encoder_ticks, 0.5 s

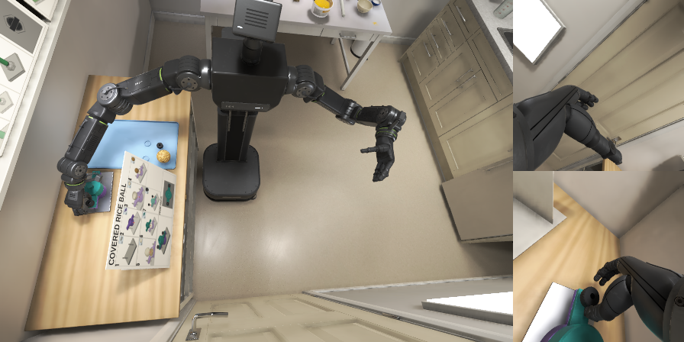R joints 7 68 -12 61 83 -39 -16, 455 -643 78, 0 -1 -100, 98 -22 0, 44, tips 10 10 104, 20 66 105, 5 67 105, -9 34 55, -18 33 50. L joints 2 58 45 121 92 -62 88, 448 366 524, 48 -88 -2, -86 -47 19, 81, tips 13 10 103, 18 -89 104, 3 -89 105, -11 -90 102, -24 -88 86. Torso joints 843. Base. Camera 730 -113 1161, -37 16 -92, 5 99 15
2122,2825,1908,2738,2992,1607,1860,44,10,10,104,20,66,105,5,67,105,-9,34,55,-18,33,50,2066,2703,2554,3420,3098,1341,3051,81,13,10,103,18,-89,104,3,-89,105,-11,-90,102,-24,-88,86,843,0,0,2048

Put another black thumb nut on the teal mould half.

2027,2913,1958,2827,3031,1603,1931,43,13,11,105,20,66,105,5,66,105,-9,34,55,-18,33,50,2066,2703,2555,3420,3098,1341,3051,81,13,10,103,18,-89,104,3,-89,105,-11,-90,102,-24,-88,86,843,0,0,2048
